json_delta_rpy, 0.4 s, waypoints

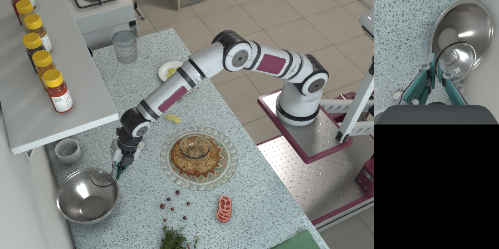R 1054 17 148, 37 -4 -93, 92 -11 37, 4. Camera 1123 736 1249, -26 -57 -78, -91 42 -1

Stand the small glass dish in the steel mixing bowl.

{"arm": {"position": {"x": 73.2, "y": 0.4, "z": -39.5}, "rotation": {"roll": -0.4, "pitch": -7.0, "yaw": 6.9}, "grip": 0.00}}
